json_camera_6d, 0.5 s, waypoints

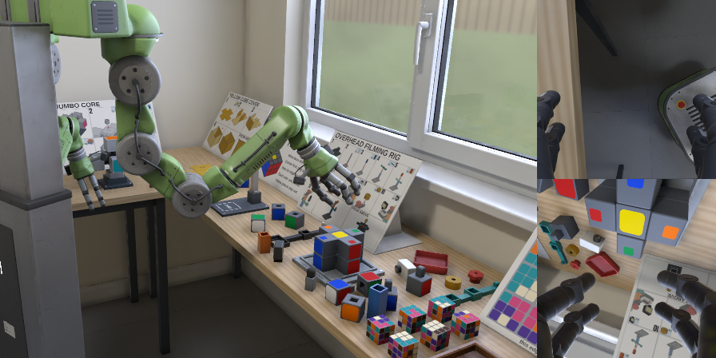R 196 45 1439, 57 75 33, -54 4 84, 61, tips 18 -38 146, 18 39 146, -18 38 147, -18 -38 147. L -589 58 1826, 20 86 48, 41 37 -83, 126, tips 18 74 147, 18 -74 147, -18 -74 147, -18 74 147. Base. Camera 680, 3 -95 -31
{"right": {"position": [0.196, 0.045, 1.439], "rotation": [-0.620, 0.657, -0.428, -0.536, 0.043, 0.843], "gripper": 0.061, "thumb": [0.018, -0.038, 0.146], "index": [0.018, 0.039, 0.146], "middle": [-0.018, 0.038, 0.147], "ring": [-0.018, -0.038, 0.147]}, "left": {"position": [-0.589, 0.058, 1.826], "rotation": [0.888, -0.365, 0.279, 0.413, 0.368, -0.833], "gripper": 0.126, "thumb": [0.018, 0.074, 0.147], "index": [0.018, -0.074, 0.147], "middle": [-0.018, -0.074, 0.147], "ring": [-0.018, 0.074, 0.147]}, "base": [0.000, 0.000, 0.000]}

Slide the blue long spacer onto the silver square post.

{"right": {"position": [0.214, 0.112, 1.343], "rotation": [-0.907, 0.406, 0.110, 0.012, -0.237, 0.971], "gripper": 0.061, "thumb": [0.018, -0.038, 0.146], "index": [0.018, 0.038, 0.146], "middle": [-0.018, 0.038, 0.147], "ring": [-0.018, -0.038, 0.147]}, "left": {"position": [-0.589, 0.058, 1.826], "rotation": [0.888, -0.366, 0.278, 0.413, 0.368, -0.833], "gripper": 0.126, "thumb": [0.018, 0.074, 0.147], "index": [0.018, -0.074, 0.147], "middle": [-0.018, -0.074, 0.147], "ring": [-0.018, 0.074, 0.147]}, "base": [0.000, 0.000, 0.000]}
